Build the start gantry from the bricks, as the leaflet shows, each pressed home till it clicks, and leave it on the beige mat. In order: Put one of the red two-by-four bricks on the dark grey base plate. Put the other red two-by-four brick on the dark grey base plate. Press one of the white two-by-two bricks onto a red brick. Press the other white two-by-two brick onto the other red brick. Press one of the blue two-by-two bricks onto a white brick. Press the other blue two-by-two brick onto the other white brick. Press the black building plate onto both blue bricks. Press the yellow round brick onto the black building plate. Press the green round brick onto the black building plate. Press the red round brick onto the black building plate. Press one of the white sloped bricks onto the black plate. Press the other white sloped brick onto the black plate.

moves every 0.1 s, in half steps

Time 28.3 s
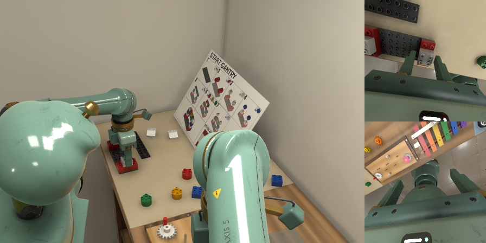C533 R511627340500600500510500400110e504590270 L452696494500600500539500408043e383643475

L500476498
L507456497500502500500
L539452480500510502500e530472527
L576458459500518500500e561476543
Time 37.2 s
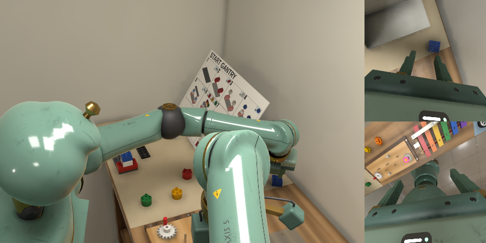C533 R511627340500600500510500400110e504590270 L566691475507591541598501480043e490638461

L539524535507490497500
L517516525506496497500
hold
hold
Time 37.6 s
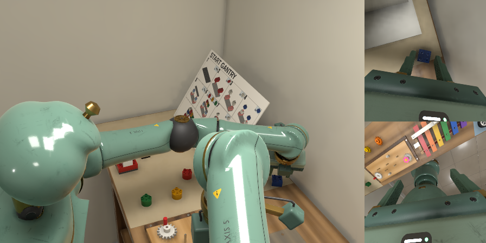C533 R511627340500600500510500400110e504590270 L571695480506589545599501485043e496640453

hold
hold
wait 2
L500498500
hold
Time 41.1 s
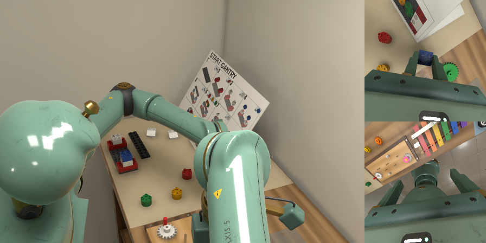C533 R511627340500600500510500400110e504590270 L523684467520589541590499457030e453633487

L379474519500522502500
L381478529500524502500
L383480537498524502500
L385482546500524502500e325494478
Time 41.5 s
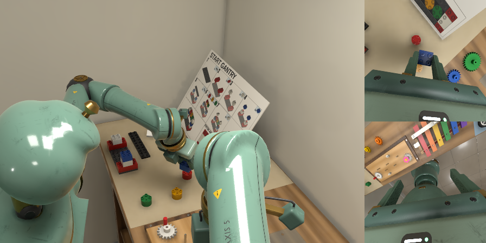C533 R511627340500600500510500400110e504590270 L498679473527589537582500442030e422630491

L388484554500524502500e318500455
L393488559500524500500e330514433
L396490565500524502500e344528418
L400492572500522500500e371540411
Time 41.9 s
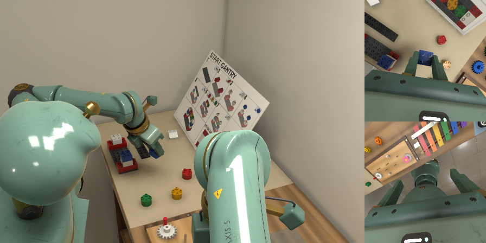C533 R511627340500600500509500400110e504590270 L478677483532589533571500430030e386633478

L401500578500524500500e404546412
L408504583500524500500e430550424
L413508586502524502500e459546443
L419514589502524502500e479540463
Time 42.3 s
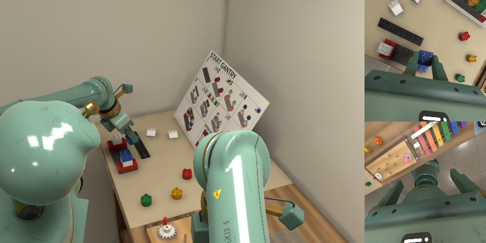C533 R511627340500600500509500400110e504590270 L456677502538589525557499418030e369643462

L426522592502524502500e495534483
L437530587502522502500e508534498
L451534576502520502500
L471534552502514502500
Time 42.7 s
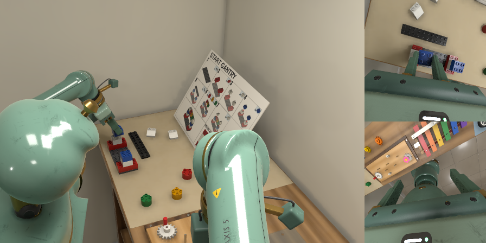C533 R511627340500600500510500400110e504589270 L442683521542589518542499409030e370650460

L489528527502508502500
L498514511
hold
hold
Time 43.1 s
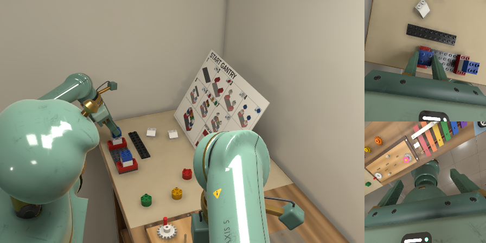C533 R511627340500600500510500400110e504589270 L440687524542589518539500408030e371652461

L500502498
L498508498500502502500
L498510498
L500510500
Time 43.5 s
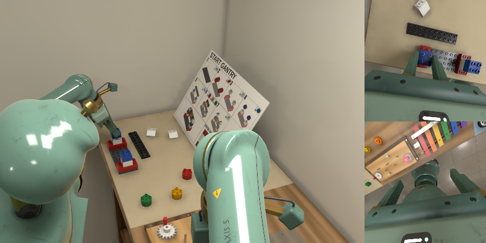C533 R511627340500600500510500400110e504589270 L440688524541589518538501408030e371653461

L502516500e506518499
L504522501e506520497
L504524501
L502520502
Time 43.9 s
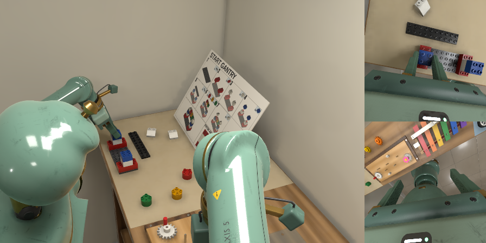C533 R511627340500600500510500400110e504589270 L440690524542589518538501408030e372655461

L500510500
L500502500
L500500498
hold
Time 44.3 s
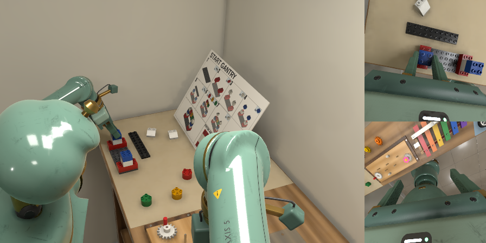C533 R511627340500600500509500400110e504590270 L440690524542589518538500408030e372654460

hold
hold
L500500500500500500513
hold
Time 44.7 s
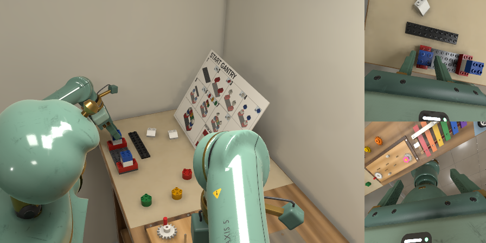C533 R511627340500600500510500400110e504589270 L440690524542589518538500408043e372654460

hold
L498498500
L498494500
L500480500
L502464500500496500500
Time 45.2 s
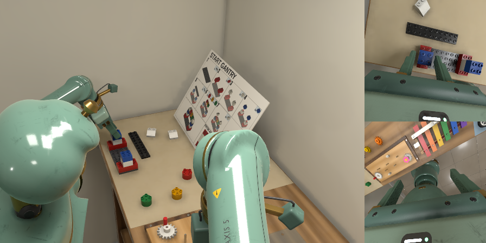C533 R511627340500600500510500400110e504589270 L440688524542589518538501408043e371653461

L513464504497480505500e506464521
L525474512492460512500e515452534
L536486516489442514500e530438549
L537494513487432515500e541432555
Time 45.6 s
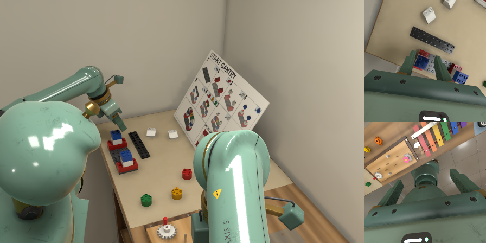C533 R511627340500600500509500400110e504590270 L445682526530593523561500421043e374643467

L537500513485426515500e554438557
L539506511482424514500e568444558
L543512510480426510500e573454553
L538518507479426506500e572468545
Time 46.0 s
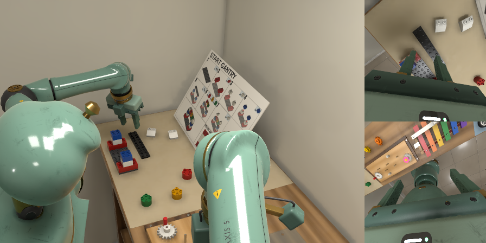C533 R511627340500600500509500400110e504590270 L453684529508598521593500464043e388631479

L529530505478424502500e566480536
L520540500478426500500e554490526
L510542498479432498500e538498517
L503538495483440497500e524498510
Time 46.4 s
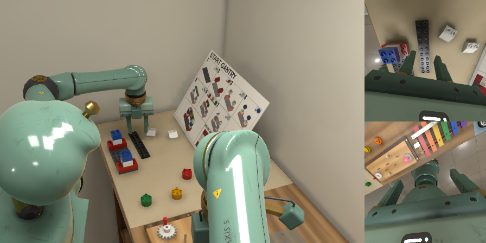C533 R511627340500600500510500400110e504590270 L458690529499600508599500511043e400628485

L499530496487456496500e513502506
L500520498493474497500
hold
L500502498
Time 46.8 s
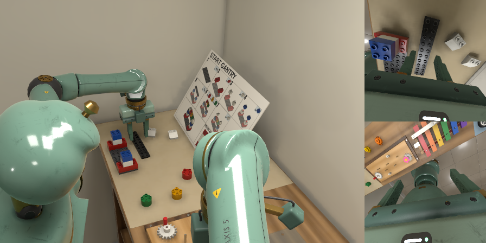C533 R511627340500600500510500400110e504590270 L458696529500600500592500539043e402628486

hold
L498498500500500500500
L498498500
L500502500
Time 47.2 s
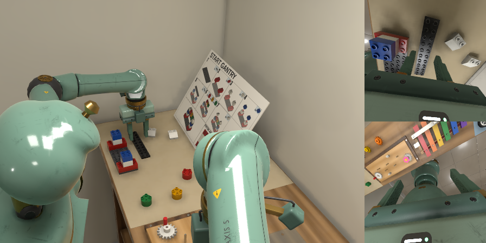C533 R511627340500600500510500400110e504590270 L458696529500600500592500539043e402628486

L499516496
L497530494500500498500
L497530494
L498520498
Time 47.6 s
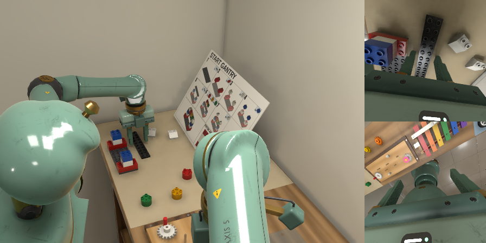C533 R511627340500600500510500400110e504590270 L458701528500600500592500539043e402629486

L500512500500500500500
L500506500
hold
L498500498
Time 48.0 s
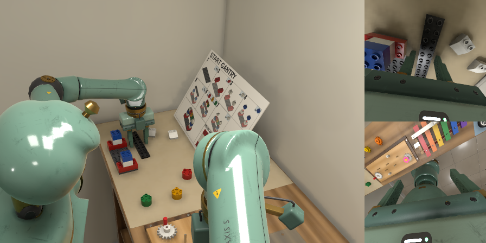C533 R511627340500600500510500400110e504590270 L458703528500600500592500539043e402629486

L498500498500500500460
L500500500500500500460
L500498500500500500465
hold
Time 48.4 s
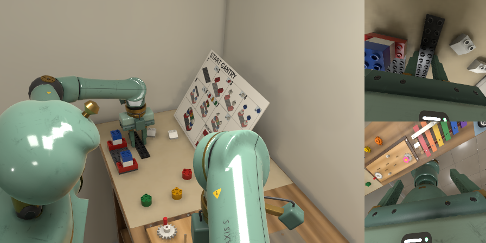C533 R511627340500600500510500400110e504590270 L458703528500600500592500539031e402629486

L498494500
L498478500
L497454496
L494426489e478492490
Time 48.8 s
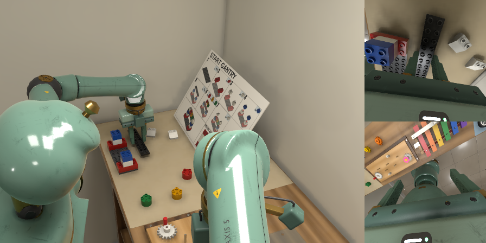C533 R511627340500600500510500400110e504590270 L458699528500600500592500539031e401628486

L485406476e469486486
L471410455e453478476
L457428437e441472467
L451466426e438478461
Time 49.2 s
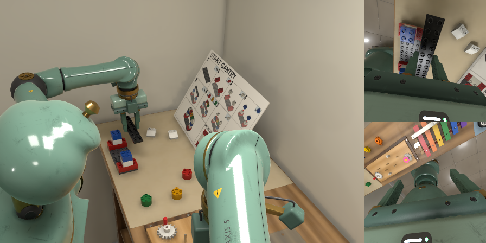C533 R511627340500600500510500400110e504590270 L452681519501600501592499539031e391624481

L456500429e444490462
L470524451e463504475
L488532478e484514491
L497524493e498506498
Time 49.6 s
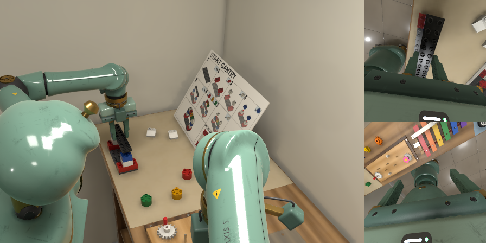C533 R511627340500600500510500400110e504590270 L446684509500600500592500539031e382624475

Le500502500
hold
hold
hold
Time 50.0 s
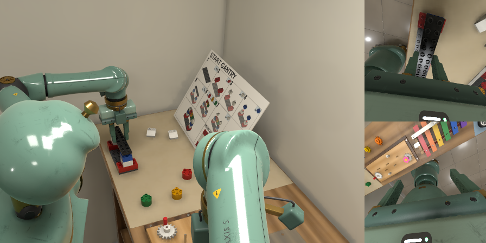C533 R511627340500600500510500400110e504590270 L446685509500600500592500539031e382624475

hold
L498502502
L498506502
L498508502
L498510500
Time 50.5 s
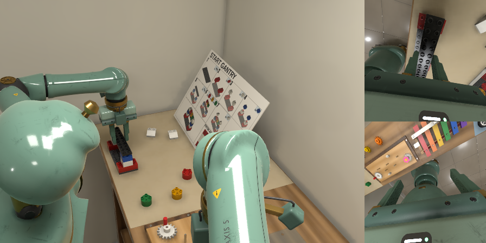C533 R511627340500600500510500400110e504590270 L446686509500600500592500539031e382624475

L500518500
L500526500
L500526500
hold
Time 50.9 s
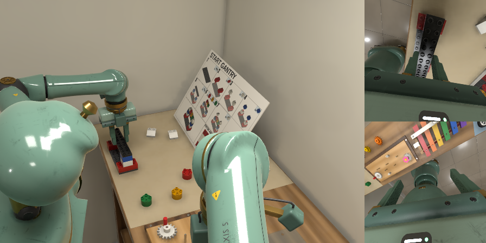C533 R511627339500600500510500400110e504590270 L446687509501600501592499539031e383625475

L500512500
L500504500
L500502500
hold
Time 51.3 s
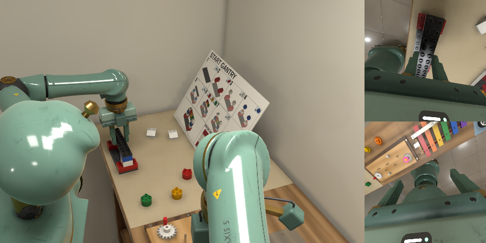C533 R511627340500600500509500400110e504590270 L446687509500600500592500539031e383624475

hold
L500502498498502500513
hold
hold
hold
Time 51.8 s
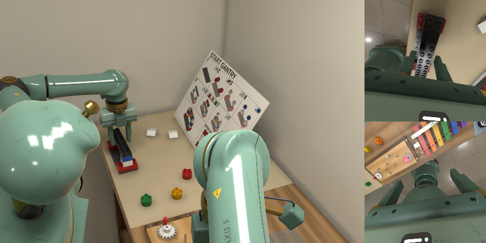C533 R511627340500600500510500400110e504590270 L446688509500600500592500538044e383624475

L500486500
L500464498e500492498
L519456480500502500500e507488503
L553470447500506500500e521488514
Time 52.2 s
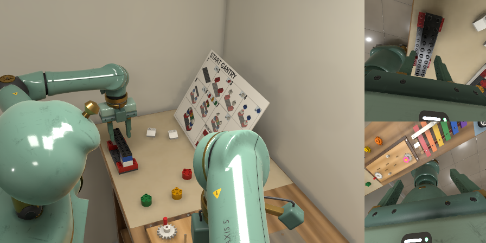C533 R511627340500600500510500400110e504590270 L447682508500600500593500538044e383623475

L581488421500512500500e540490527
L589502414500516500500e555498534
L591510411500516500500e566506538
L589516412500516500500e577512540
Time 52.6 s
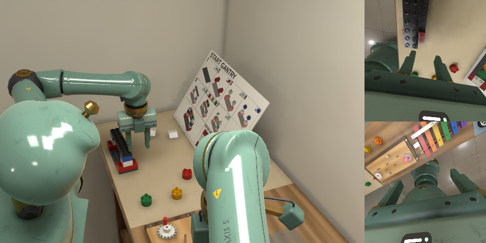C533 R511627340500600500510500400110e504590270 L465682490500600500596500528044e394622482

L589520412500518498500e587516538
L589524414500518498500e600524536
L584528417498518498500
L575534425498516500500
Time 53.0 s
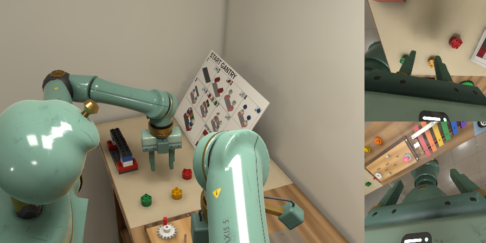C533 R511627340500600500510500400110e504589270 L484687472500600500599500515044e414627490

L556538442500512500500
L534538467500508498500
L515528485
L505512495
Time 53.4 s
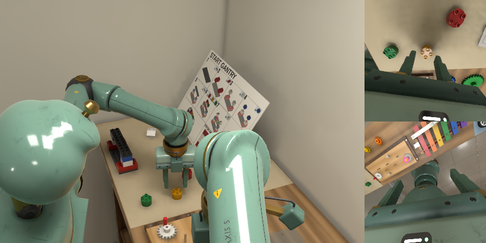C533 R511627340500600500510500400110e504590270 L492694464500600500600500509044e426631491

hold
hold
hold
L500520502
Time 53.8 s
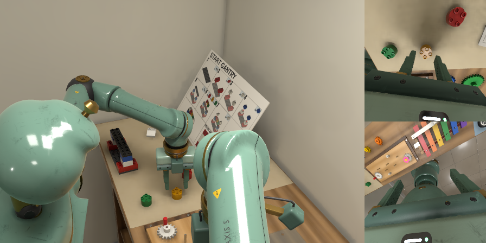C533 R511627340500600500510500400110e504590270 L493695463500600500600500509044e426631491

L501538504
L500538502
L500522500502500500460
L500510500502500500460
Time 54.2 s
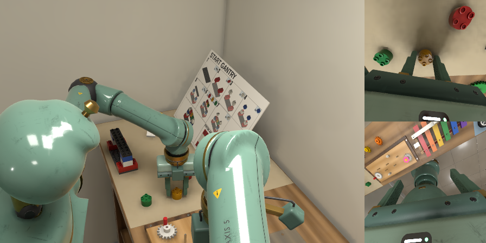C533 R511627340500600500510500400110e504590270 L493702464500600500600500509038e428632491

L500502500500500500462
hold
L500498500
L496476503
